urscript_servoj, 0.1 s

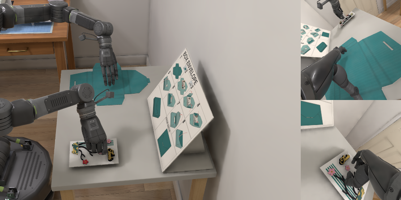R joints 108 49 -107 94 -121 91 -70, 582 -355 36, 0 0 -100, 45 -89 0, 17, tips 17 24 106, 17 70 107, 6 43 74, -10 40 66, -21 39 60. L joints 87 40 -77 83 104 -63 -43, 570 121 21, 2 -2 -100, -19 98 -2, 96, tips 15 36 106, 21 -130 107, 4 -130 108, -13 -131 105, -31 -124 85. Torso joints 172. Base. Camera 704 -1261 1042, 5 76 -64, 100 -3 4
servoj([1.8931, 0.8536, -1.8695, 1.6347, -2.1074, 1.5850, -1.2190]) # right
rq_move(209) # right
set_thumb([0.017, 0.024, 0.106]) # right
set_index([0.017, 0.070, 0.107]) # right
set_middle([0.006, 0.043, 0.074]) # right
set_ring([-0.010, 0.040, 0.066]) # right
set_little([-0.021, 0.039, 0.060]) # right
servoj([1.5114, 0.6904, -1.3414, 1.4410, 1.8087, -1.0937, -0.7560]) # left
rq_move(0) # left
set_thumb([0.015, 0.036, 0.106]) # left
set_index([0.021, -0.130, 0.107]) # left
set_middle([0.004, -0.130, 0.108]) # left
set_ring([-0.013, -0.131, 0.105]) # left
set_little([-0.031, -0.124, 0.085]) # left
set_torso([0.172])
set_base([0.000, 0.000, 0.0000])

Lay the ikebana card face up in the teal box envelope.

servoj([1.8813, 0.8518, -1.8733, 1.6250, -2.1149, 1.5719, -1.2176]) # right
set_index([0.017, 0.069, 0.108]) # right
set_middle([0.006, 0.043, 0.075]) # right
set_ring([-0.010, 0.040, 0.067]) # right
set_thumb([0.015, 0.037, 0.106]) # left
set_little([-0.031, -0.125, 0.084]) # left
set_base([0.000, 0.000, -0.0003])
